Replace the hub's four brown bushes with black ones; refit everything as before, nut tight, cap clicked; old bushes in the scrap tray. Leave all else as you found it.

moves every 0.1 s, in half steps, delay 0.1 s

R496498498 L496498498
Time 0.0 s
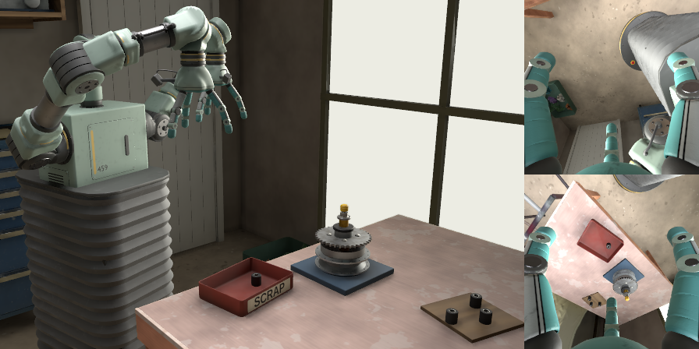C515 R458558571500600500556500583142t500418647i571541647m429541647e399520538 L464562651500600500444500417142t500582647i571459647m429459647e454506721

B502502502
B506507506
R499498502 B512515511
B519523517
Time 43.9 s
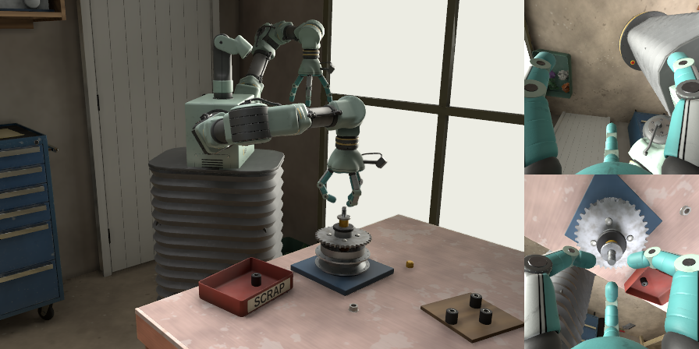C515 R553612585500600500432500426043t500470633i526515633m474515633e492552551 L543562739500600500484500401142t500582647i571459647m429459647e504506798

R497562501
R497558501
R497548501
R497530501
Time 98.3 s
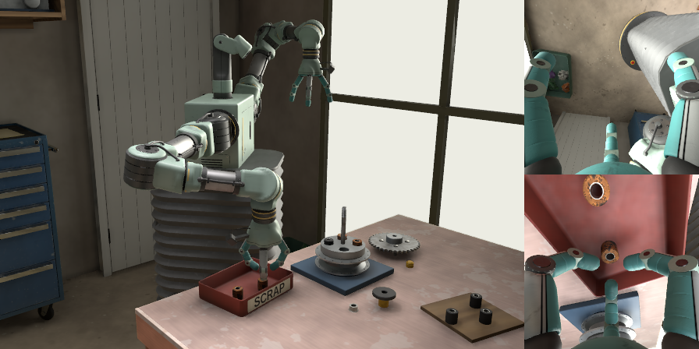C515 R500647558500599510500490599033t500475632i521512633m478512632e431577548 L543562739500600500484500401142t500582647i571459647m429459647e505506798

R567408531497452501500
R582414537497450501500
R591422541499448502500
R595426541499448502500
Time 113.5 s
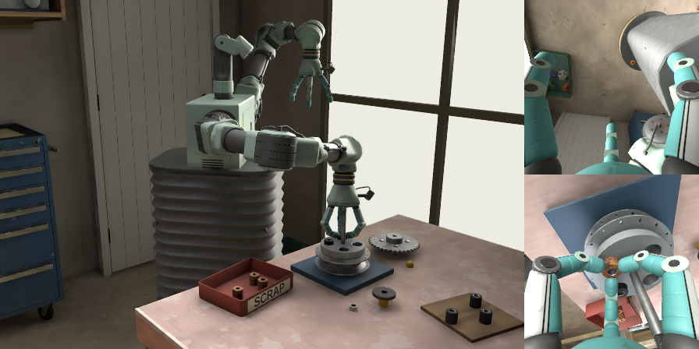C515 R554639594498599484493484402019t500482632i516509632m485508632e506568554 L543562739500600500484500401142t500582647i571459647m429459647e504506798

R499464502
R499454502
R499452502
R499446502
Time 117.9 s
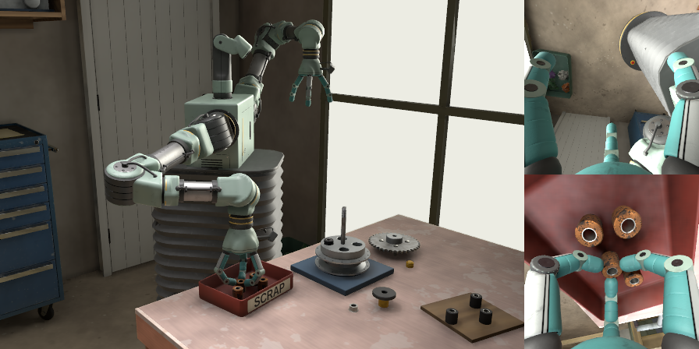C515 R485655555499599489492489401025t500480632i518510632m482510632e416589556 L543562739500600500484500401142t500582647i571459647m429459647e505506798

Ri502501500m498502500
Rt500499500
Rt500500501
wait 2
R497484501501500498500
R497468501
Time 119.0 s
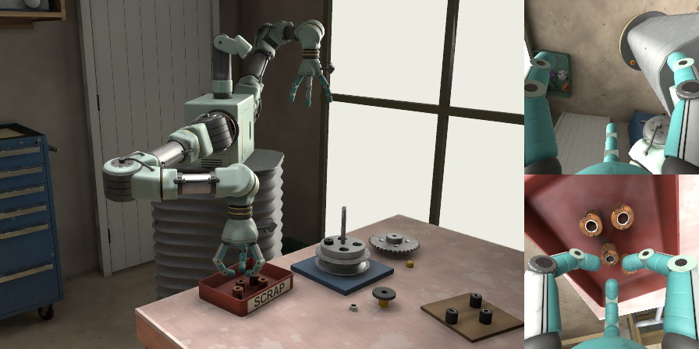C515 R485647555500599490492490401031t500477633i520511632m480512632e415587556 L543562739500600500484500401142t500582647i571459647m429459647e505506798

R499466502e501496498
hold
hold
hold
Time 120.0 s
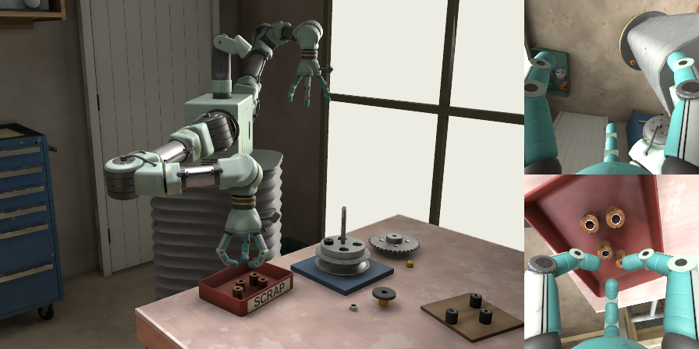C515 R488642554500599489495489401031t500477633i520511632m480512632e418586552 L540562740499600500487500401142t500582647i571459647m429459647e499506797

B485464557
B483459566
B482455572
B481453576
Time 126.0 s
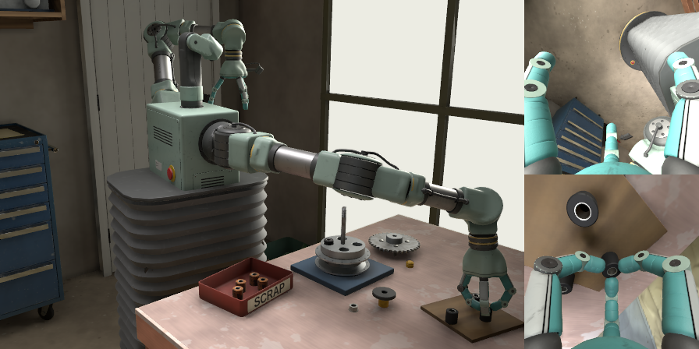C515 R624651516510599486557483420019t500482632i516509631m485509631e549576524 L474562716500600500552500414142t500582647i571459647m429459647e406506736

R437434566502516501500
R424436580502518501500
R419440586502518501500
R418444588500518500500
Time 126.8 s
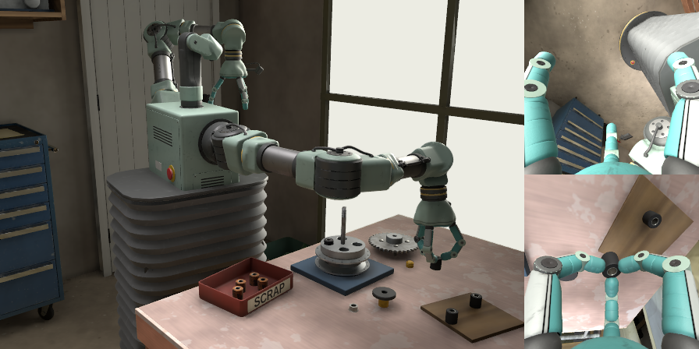C515 R600631543507599485540484410019t500483632i516509631m485509631e537572512 L474562716500600500552500414142t500582647i571459647m429459647e406506736

R418444588500518500500
R417444590502518501500
R417444590501518503500i483490487m516489488
R417446590501520503500e532472530 Le502502501
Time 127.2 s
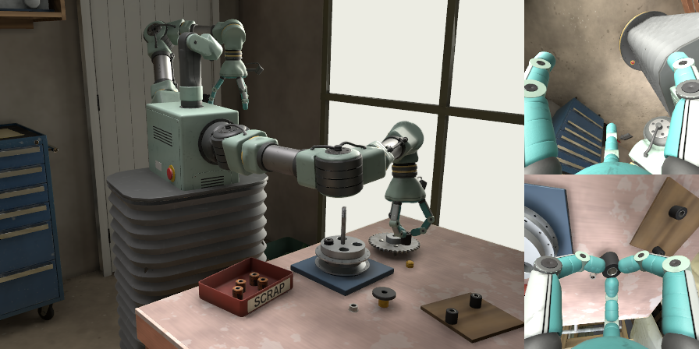C515 R586622558506599485529484406019t500483632i516509631m485509631e538570513 L474562716500600500552500414142t500582647i571459647m429459647e406506736

R418446588499520502500
R418444588499520502500
R418446588499518502500
R417452590500518500500
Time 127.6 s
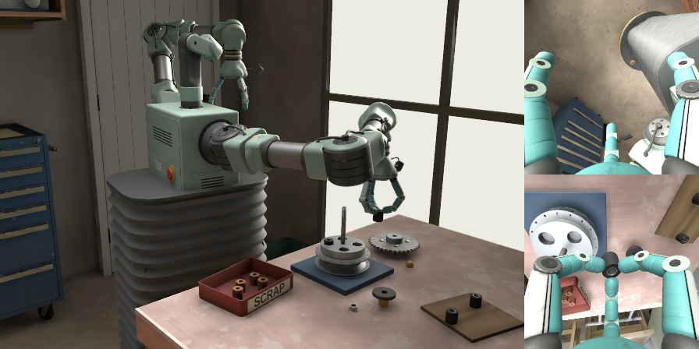C515 R572613574503599484517484403019t500482632i516509631m485509631e544565519 L474562716500600500552500414142t500582647i571459647m429459647e406506736

R418468588500518500500
R428514575500520500500
R446562557501520503500e537518550
R468600532501520503500
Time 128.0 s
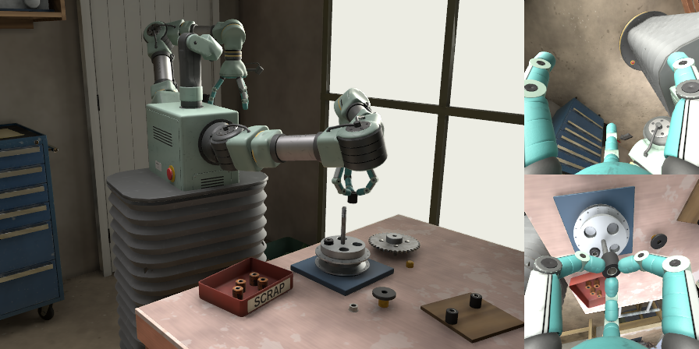C515 R558607590502599483506483402019t500482632i516509631m485509631e553560530 L474562716500600500552500414142t500582647i571459647m429459647e406506736

R486612511501518503500
R495598502500516500500t500515488
R498574499501512498500
R498542499
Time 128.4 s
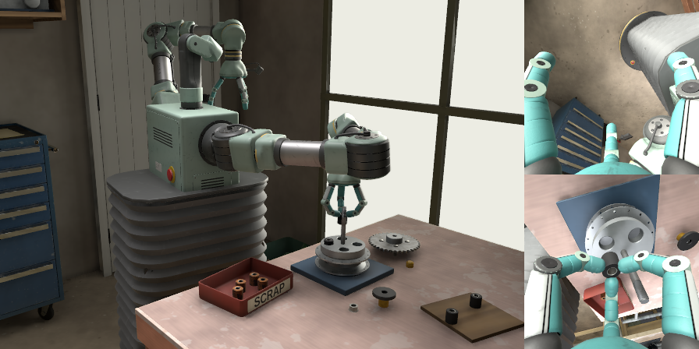C515 R554626594499599483495483402019t500483632i516509631m485509631e556568534 L474562716500600500551500414142t500582647i571459647m429459647e406506736

R498518499
hold
hold
hold
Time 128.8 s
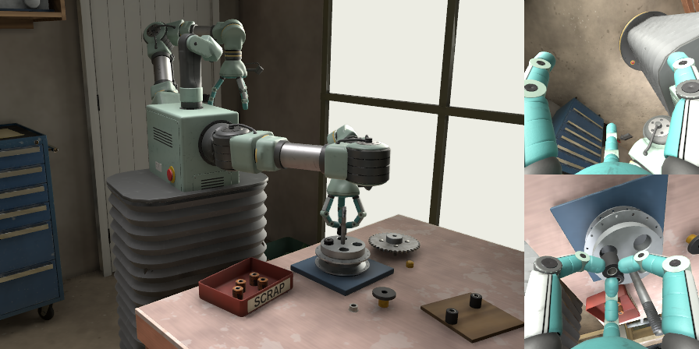C515 R554632594499599483492483402019t500483632i516509631m485509631e556571534 L474562716500600500552500414142t500582647i571459647m429459647e406506736

R500504500t500518485i480487483m519486484
R500512500502500501500t500518484i479487482m520486483
R497518501
R497518501
R498518499
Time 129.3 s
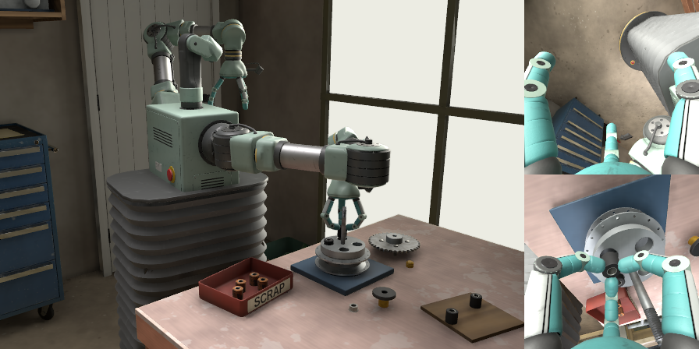C515 R554634594499599484492484402019t500483632i516508631m485508631e556572533 L474562716500600500552500414142t500582647i571459647m429459647e406506736

R498518499
R498522499
R498528499
R498532499
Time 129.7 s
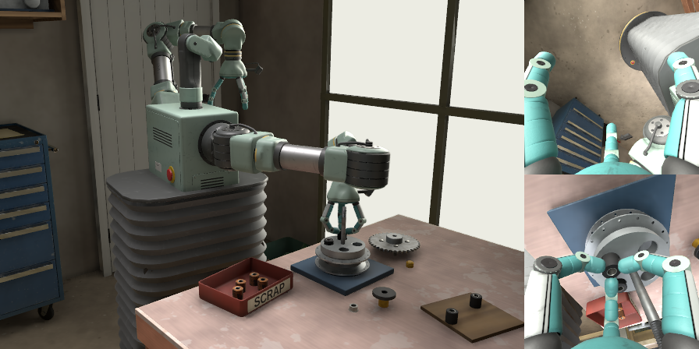C515 R554637594499599484492484402019t500483632i516509630m485509630e556573533 L474562716500600500552500414142t500582647i571459647m429459647e406506736

R498534499
hold
R498518499t500517487i478487482m522487481
R498518499
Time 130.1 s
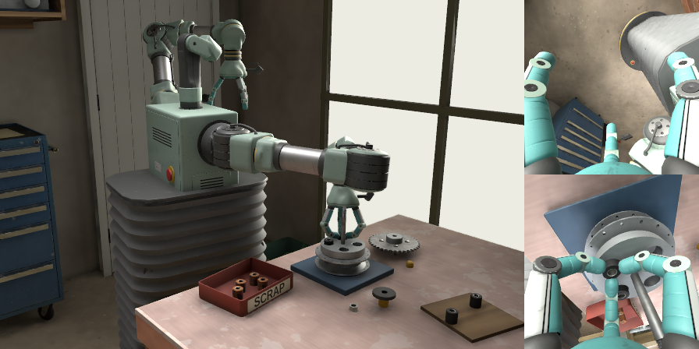C515 R554640594499599484492484402019t500484631i516509629m485509630e556575533 L473562716500600500551500414142t500582647i571459647m429459647e406506736

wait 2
R498506499
R498498499t500512492i483489488m517489488
R498496499t500504498i493496497m507496497
R498494499t500500499i500501500m500501500
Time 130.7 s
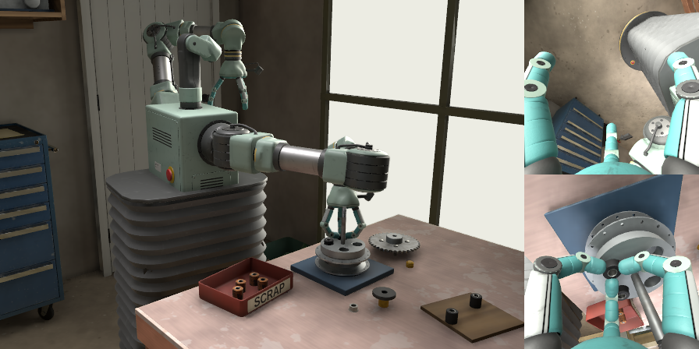C515 R554640594499599485492485402018t500484631i515509629m485509630e556575533 L474562716500600500552500414142t500582647i571459647m429459647e407506736

R498492499t500498499i501501500m499501500
R498488499t500500499i500500499m500500499
R498482499t500499500i501501500m499501500
R498474499t500496500i504502500m497502500
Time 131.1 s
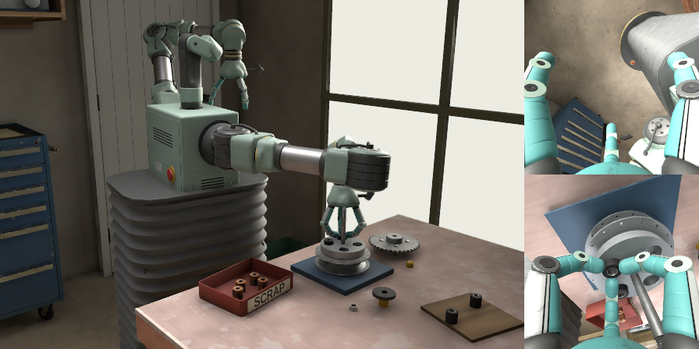C515 R554639594499599484492484402021t500482630i516510630m484510630e556574534 L474562716500600500552500414142t500582647i571459647m429459647e406506736

R498458499t500493501i505503502m494503501
R501438498i505502502m495503501
R502410496t500496501i504501502m496502501
R508390493t500498501m498501501
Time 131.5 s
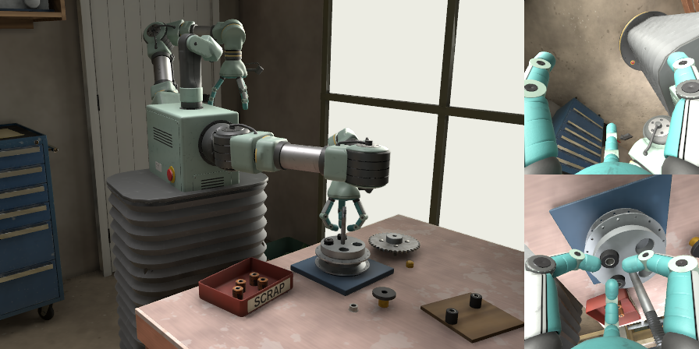C515 R554632594499599484492484402031t500476631i520512631m480512631e556572533 L474562716500600500552500414142t500582647i571459647m429459647e406506736

R517382481499498502500m499500501
R534390469i501501501
R558432450500496500500
R577478432
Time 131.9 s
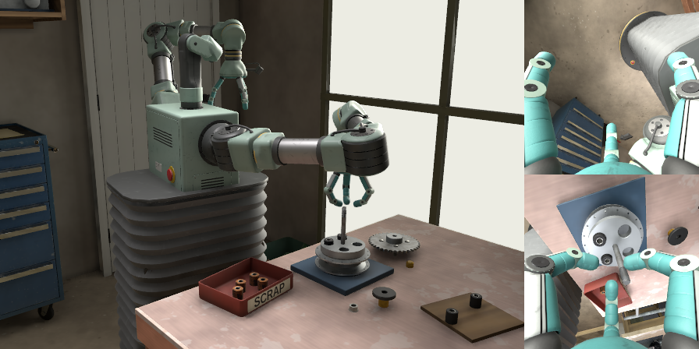C515 R558613591498599484493484402035t500474632i522512632m478513632e554563531 L474562716500600500552500414142t500582647i571459647m429459647e406506736

R588516422498496499500
R592532419 L498498499
R591540421498496499500
R591544421
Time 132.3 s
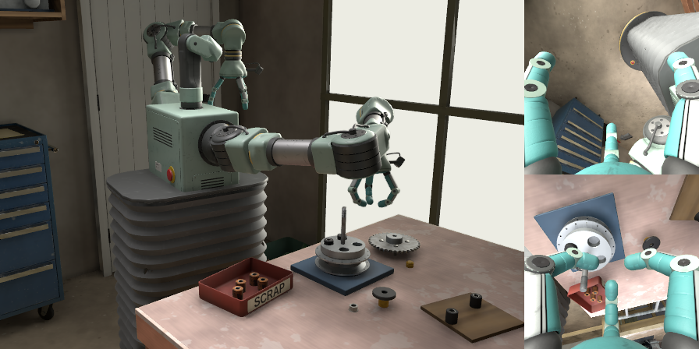C515 R572612578498599484495484401035t500474632i522513632m478513632e548564523 L474562716500600500551500414142t500582647i571459647m429459647e406506736

R590544422498496499500
R591544421499496497500
R590542422
R590542422499496497500
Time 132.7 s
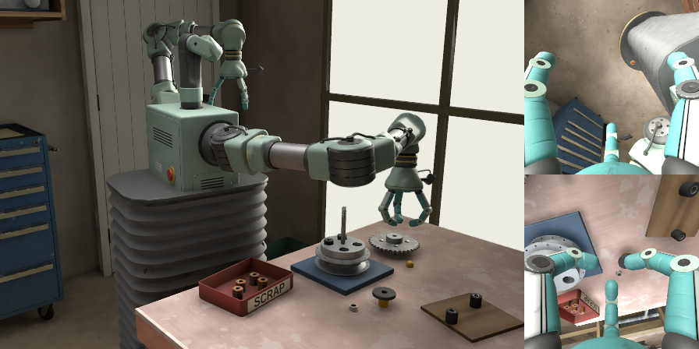C515 R589621564498599484497484401035t500474632i522513632m478513632e545568520 L474562716500600500552500414142t500582647i571459647m429459647e406506736

R590542422
R589542424499496497500
R589542424
R589544426501496498500
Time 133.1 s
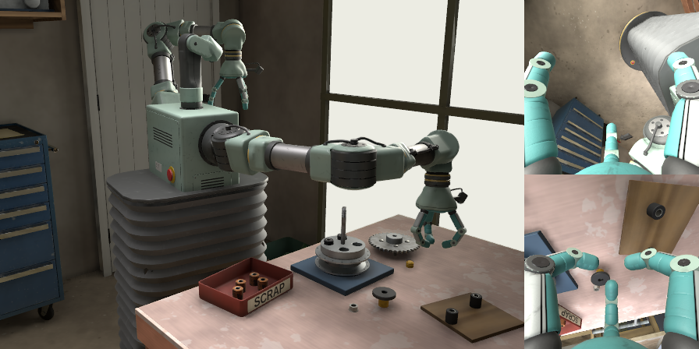C515 R606629550499599484499484401035t500474632i522513632m478513632e547569522 L474562716500600500552500414142t500582647i571459647m429459647e406506736

R582546432
R573550441499496497500
R552552458
R533548476
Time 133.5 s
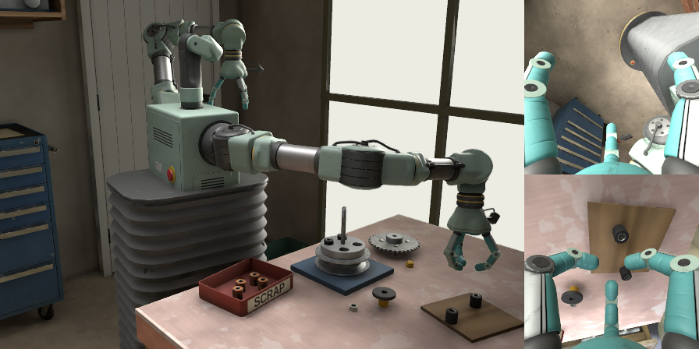C515 R621638537499599484501484401035t500474632i522513632m478513632e553572529 L474562716500600500552500414142t500582647i571459647m429459647e406506736

R514532489
hold
hold
hold
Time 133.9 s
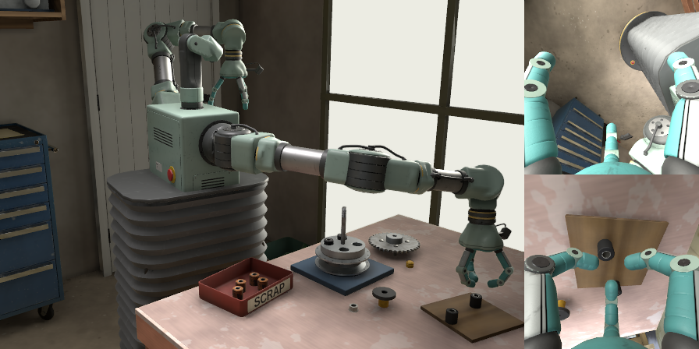C515 R625645533500599483501483401035t500474632i522513632m478513632e556575533 L474562716500600500552500414142t500582647i571459647m429459647e406506736

hold
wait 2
R497496503
R496496505
hold
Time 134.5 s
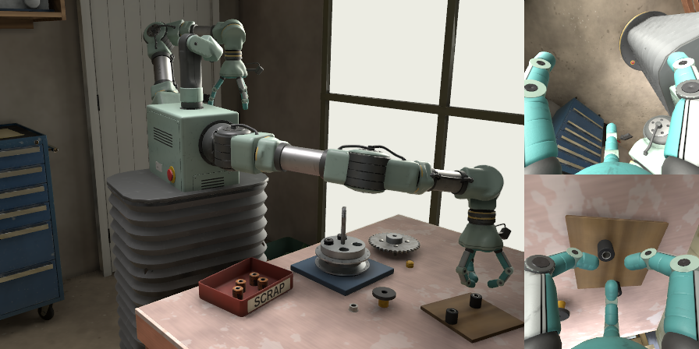C515 R625645533500599483501483401035t500474632i522513632m478513632e556575533 L474562716500600500552500414142t500582647i571459647m429459647e406506736

hold
R497496501
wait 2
R497516503
R495534502
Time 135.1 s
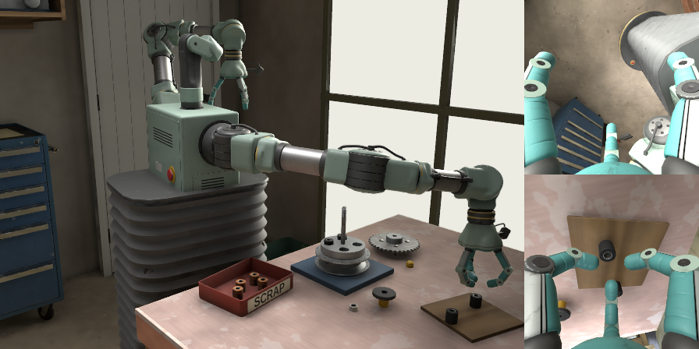C515 R625645534500599484501484401035t500474632i522513632m478513632e556575533 L474562716500600500552500414142t500582647i571459647m429459647e406506736

R495546502
R497540501t500504500i497498500m503498500
R497524501t500512500i490494500m510494500
R497508501i490494500
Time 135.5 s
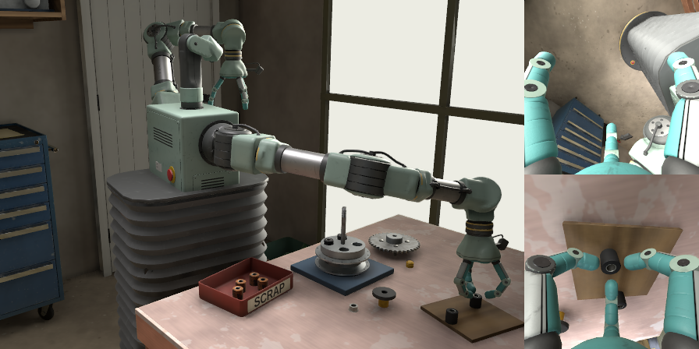C515 R625653534500599483501483401032t500476632i521512633m479512632e557578534 L474562716500600500552500414142t500582647i571459647m429459647e406506736

Rt500500499i498499499m502499500
Rt500503496i493496494m507496494
Rt500510492i485491487m515492487
Rt500512493i484491487m516491487
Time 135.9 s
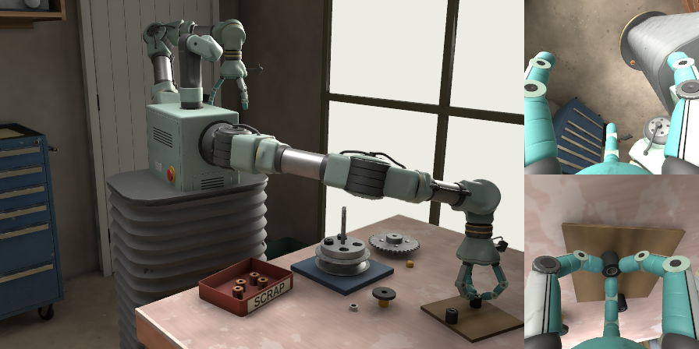C515 R625654534500599483501483401020t500481631i516509631m484509631e557579535 L474562716500600500552500414142t500582647i571459647m429459647e406506736

R497492501t500512492
R495484502i484490488m516492488
R485468509503512499500t500512491m518492487e496482489
R474454519503526497500t500513491i484490487e488472479
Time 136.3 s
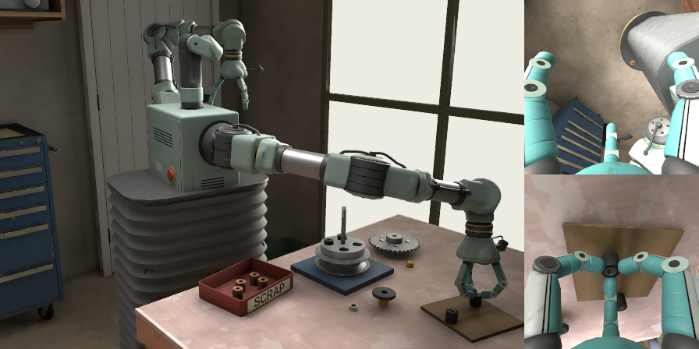C515 R625652534500599484501484401019t500482632i514509631m484508631e557579534 L474562716500600500552500414142t500582647i571459647m429459647e406506736

R450448539505544498500t500513490i484489486m519492486
R427448555505556498500
R412456568505564498500
R405460573505568498500
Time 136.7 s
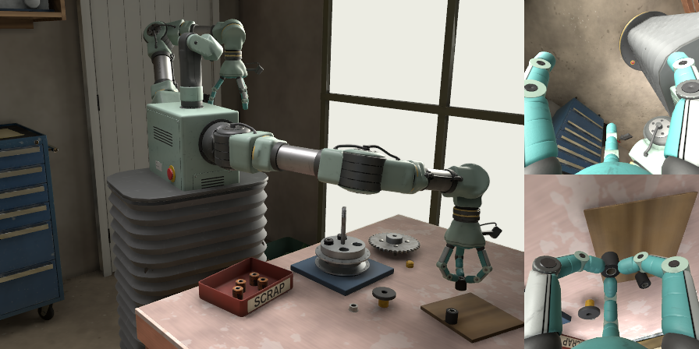C515 R616644541497599487474487404019t500482631i514509631m484508631e552574528 L474562716500600500552500414142t500582647i571459647m429459647e406506736

R404464575504570500500
R404464575504570502500
R404464575504570502500
R402464574503568503500
